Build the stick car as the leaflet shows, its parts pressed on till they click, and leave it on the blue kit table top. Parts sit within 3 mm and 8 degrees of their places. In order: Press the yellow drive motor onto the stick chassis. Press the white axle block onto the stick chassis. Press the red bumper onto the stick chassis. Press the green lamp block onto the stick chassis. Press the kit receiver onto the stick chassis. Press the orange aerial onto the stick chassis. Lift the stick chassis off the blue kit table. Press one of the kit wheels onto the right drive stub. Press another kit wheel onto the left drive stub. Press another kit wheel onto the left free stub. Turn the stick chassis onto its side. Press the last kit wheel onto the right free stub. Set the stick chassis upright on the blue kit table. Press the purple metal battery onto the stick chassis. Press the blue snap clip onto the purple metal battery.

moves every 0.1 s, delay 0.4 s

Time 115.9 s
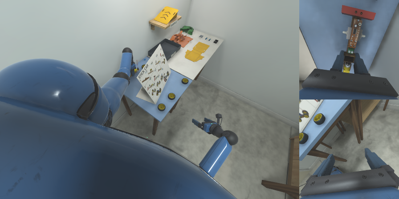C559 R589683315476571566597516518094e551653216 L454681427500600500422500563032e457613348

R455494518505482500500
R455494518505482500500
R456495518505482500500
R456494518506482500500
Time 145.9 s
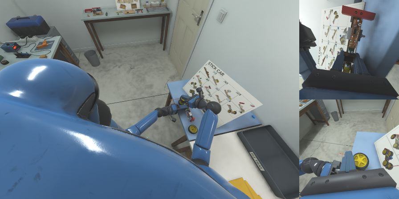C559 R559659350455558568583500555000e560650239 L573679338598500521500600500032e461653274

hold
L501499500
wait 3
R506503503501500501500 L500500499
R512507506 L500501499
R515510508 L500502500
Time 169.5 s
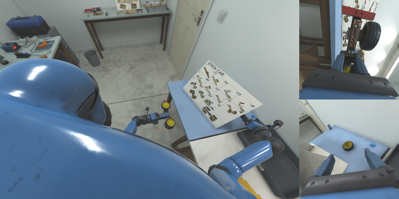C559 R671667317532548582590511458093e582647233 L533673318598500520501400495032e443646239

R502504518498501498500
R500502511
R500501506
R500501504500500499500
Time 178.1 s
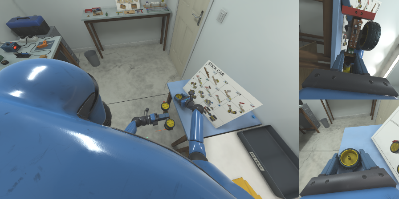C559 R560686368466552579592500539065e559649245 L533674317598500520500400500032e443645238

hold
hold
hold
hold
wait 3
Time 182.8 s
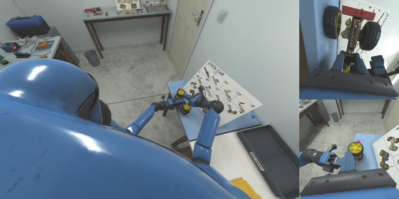C559 R561656351455557568583500555000e561650240 L567674349598500521500400501032e462653276

L500503499
L500501500
L500500500500501500500
hold
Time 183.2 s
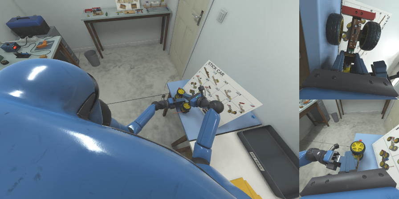C559 R561656351455557568583500555000e561650240 L567677351598500521500400501032e464653278

hold
R500502507 L500500500
R500504516 L500501500
R499506523 L500502500
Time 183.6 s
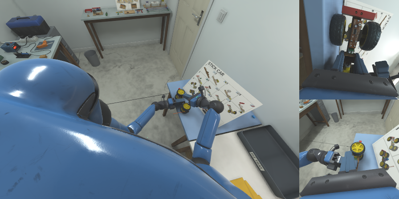C559 R561656351455557568583500555000e561650240 L567678351598500520500400501032e464653278

R499506526 L500502500
R499506526499501500500 L500502500
R499506523
R500506515
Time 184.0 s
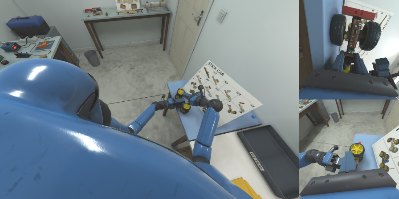C559 R561657356455557568583500555000e562648245 L567678351598500520500400500032e464653279

R500507507
R500507503
R500507501
R501506500
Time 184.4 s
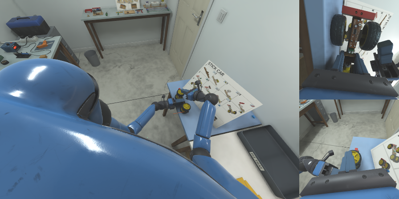C559 R560660365455558568584500555000e563646252 L568678351598500520500400500032e464653279

R501505500
R500505500
R500505500
R500507499
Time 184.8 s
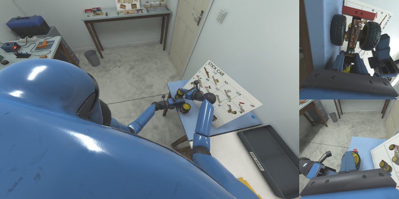C559 R560663368455558568584500555000e563645253 L568678351598500520500400499032e464653279

R500509499
R500511499
R500513499
hold
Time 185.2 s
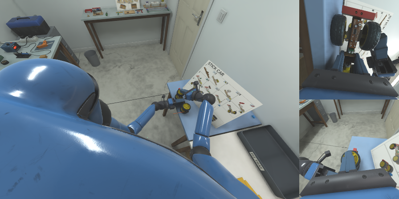C559 R560664368455557569584500555000e563646253 L568678351598500520500400500032e464653279

hold
R500504499
R501494498498500500500
R503481498500501500500
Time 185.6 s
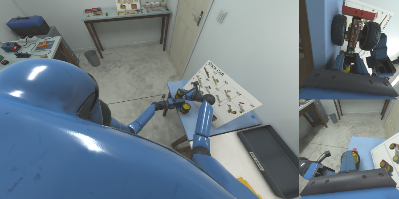C559 R561665368455556570584499554000e563646253 L568679351598500520500400500032e465653280

R508469495501502499500
R518468488500506499500
R527470481500509500500 L500499500
R533472478500511501500 L500492500500500500500
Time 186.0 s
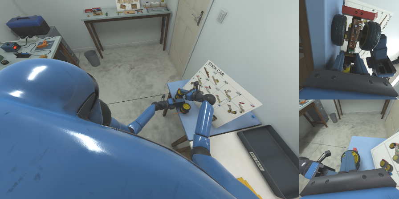C559 R561662367455557569584500554000e563646252 L567678351598500520500400500032e464653279

R535471477500511501500 L501482499503501499500
R534471477499511500500 L504474495515506494500
R534471477499511500500 L507472489527511489500
R534471477500511500500 L508473487533514486500
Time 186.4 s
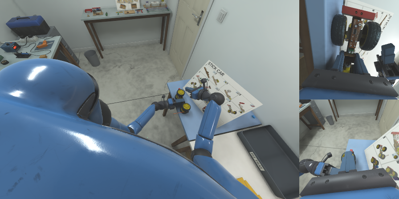C559 R568650362462557573588499547000e564646250 L568678351598500520500400500032e464653279

R535472477500511500500 L509474486536515485500
R535471477500512500500 L509475485538515484500
R535471477499512500500 L508477484538516484500
R534471477499511500500 L506484486538516485500
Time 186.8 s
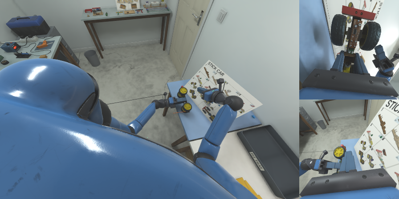C559 R586636351476557579596500529000e568647246 L570668348599486506488405472032e468652284

R533472477500511500500 L504491488538516485500
R529476480500509500500 L504496490538516485500
R523481484499507499500 L504500491538516485500
R516486489499506499500 L503503492538517485500
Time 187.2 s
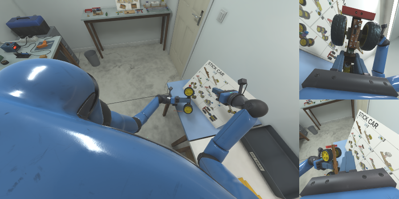C559 R599625341489557581599500514000e572646246 L573658342592470475461434436032e475649295

R510491493500504500500 L502504493538517485500
R506494495500502500500 L502505494538516485500
R504496497500501500500 L503507494538516485500
L503507496538517485500
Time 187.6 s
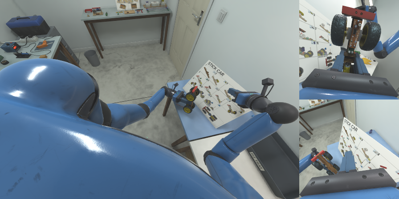C559 R612614332500558582600500500000e579644248 L575656337575477438435490425032e488638313

R500499499 L502507498538517485500
L502507499537517484500
L502508499536518484500
L502507500535519484500
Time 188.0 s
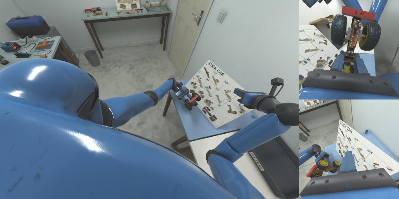C559 R616611330504558582600500495000e581642248 L576659334552510415423549459032e501622326

L502507501535519484500
L503507502535520484500
L503507502534522485500
L504507503532525485500
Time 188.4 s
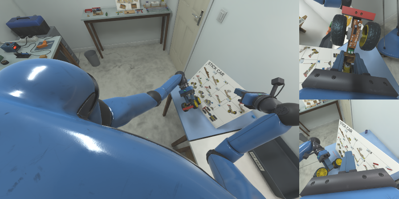C559 R616611330504558582600500495000e581642248 L577663334536548420435575516032e503625321

L504506503530527486500
L504506501526531490500
L504507500522536494500
L504507500519539497500
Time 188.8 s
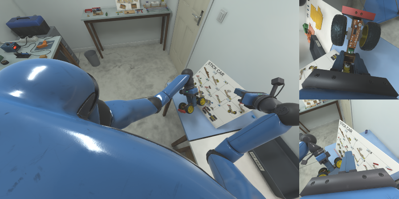C559 R616611330504558582600500495000e581642248 L578666335529575441462566566032e503629314

L504507500518540499500
L504507500518540499500
L504507500517539499500
L505509500516538500500
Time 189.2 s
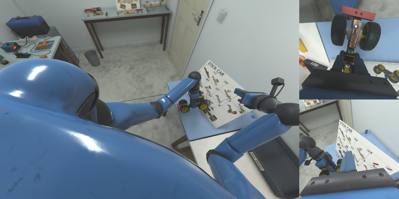C559 R616611330504558582600500495000e582642249 L580670336519591463511535593032e506631309

L505512500515534500500
L503517500511523500500
L501520500506513500500
L500516500
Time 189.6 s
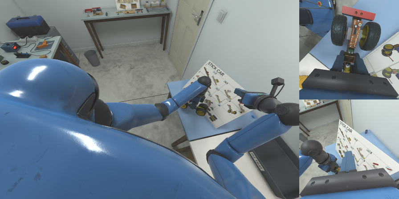C559 R615611330504558582600500495000e581642248 L582673336504598483565511575032e512629305

L500511499500501499500
L500506500
L500504500
hold
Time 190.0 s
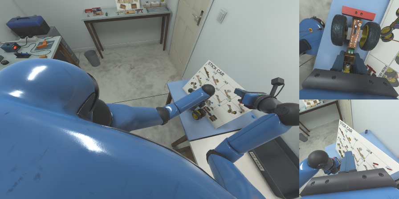C559 R615611330504558582600500495000e581642249 L583681336499600499589501546032e513630300

hold
hold
hold
hold
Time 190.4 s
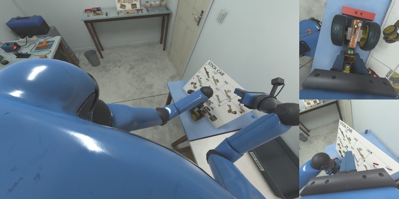C559 R616611330504558582600500495000e581642249 L583684336500600500589500546032e513631300

hold
R501500500
hold
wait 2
L500499500500500500500
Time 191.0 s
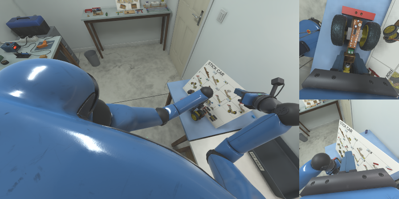C559 R616611330504558582600500495000e582642249 L583684336500600500589500546032e513631300

hold
hold
hold
L500500500500500500517
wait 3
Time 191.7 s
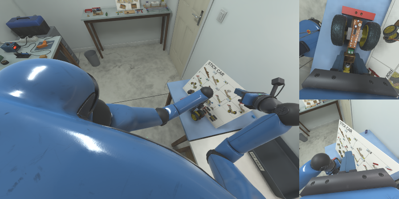C559 R616611330504558582600500495000e581642248 L583684336500600501589500546032e512631299

hold
hold
hold
hold
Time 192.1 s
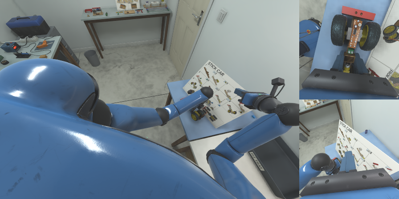C559 R616611330504558582600500495000e582642249 L583684336500600501589500546032e512631299

L500491500499500500500
L498482499500501500500
L490475499505505500500
L479473499511510500500
L467476502518515500500
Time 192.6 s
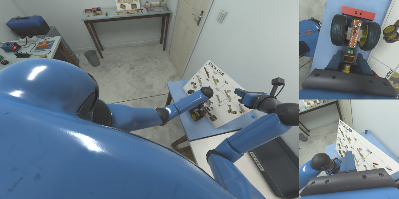C559 R616611330504558582600500495000e581642248 L583684336500600500589500546049e513630300

L459483505525520501500
L457490509528523502500
L459495512529523502500
L461497512529523501500
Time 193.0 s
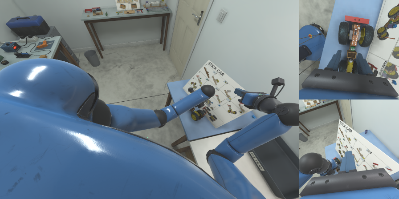C559 R616612330504558582600500496000e581642248 L579674336501600508592496539049e509634296

L462497511528523501500
L466497510525520501500
L472497508522517501500
L481497505516512500500
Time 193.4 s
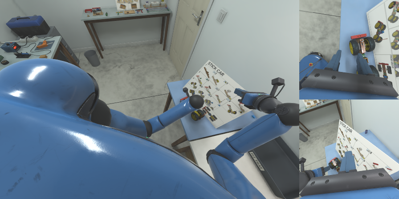C559 R616611330504558582600500496000e582642249 L561669340508589545599489504049e488648284

L488498503511508500500
L493499502507505500500
L495500501504503500500
hold
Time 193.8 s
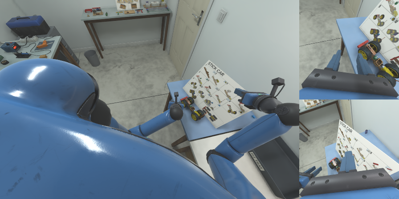C559 R616611330504558582600500496000e582642249 L547668344525567570595495470049e462653273

hold
hold
R500500500
hold
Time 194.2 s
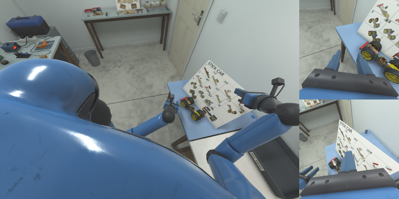C559 R616611330504558582600500495000e581642248 L542667344532558575592499461049e453653269

B502502500
B506505501
B510509501
B514513501
B519517502
B522520503
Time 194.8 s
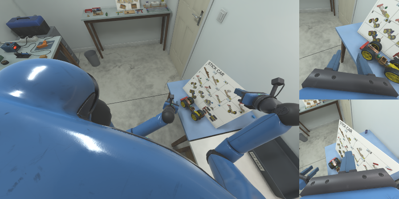C559 R616611330504558582600500495000e581643250 L542667345532558575592499461049e453653271

B525523503
B528526503
B531529503
B534531503
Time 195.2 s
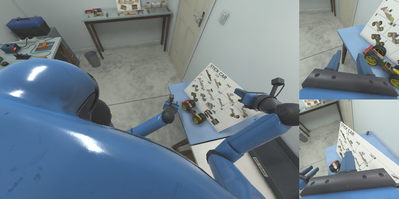C559 R616611330504558582600500495000e581643249 L542667345532558575592499461049e453653270

B536532503
B537534504
B538535504
B538535504
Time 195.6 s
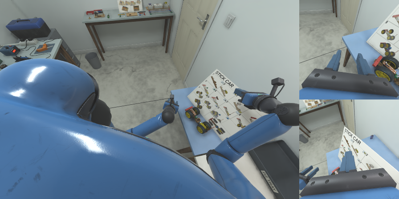C559 R616611330504558582600500495000e581643252 L542667345532558575592499461049e452653272

B539535504
B539535504
B538535504
B537534504
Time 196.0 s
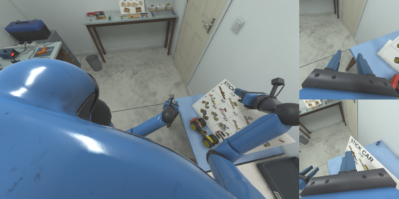C559 R616612330504558582600500495000e581642248 L542667344532558575592499461049e453653269

B535532504
B533531504
B531529503
B529526502
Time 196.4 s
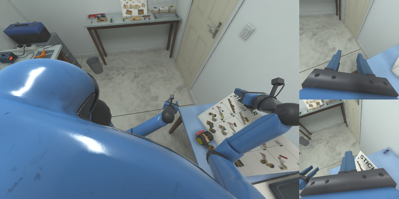C559 R616612330504558582600500495000e581642248 L542667344532558575592499461049e453653269

B525522503
B521519503
B518516502
B514513501
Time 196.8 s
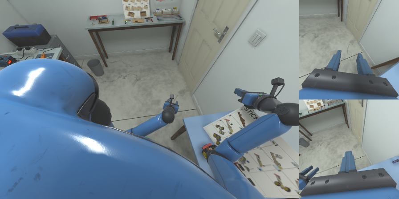C559 R616611330504558582600500495000e581642250 L543667344532558575592499461049e453653271

B510509501
B506505501
hold
B502502500
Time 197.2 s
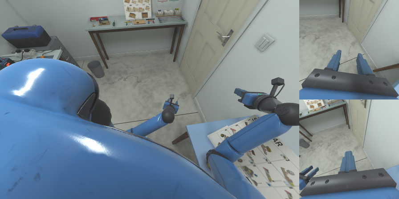C559 R616612330504558581600500495000e581642248 L542667344532558575592499461049e453653269

B506504500
B510506500
B513508501
B517511502
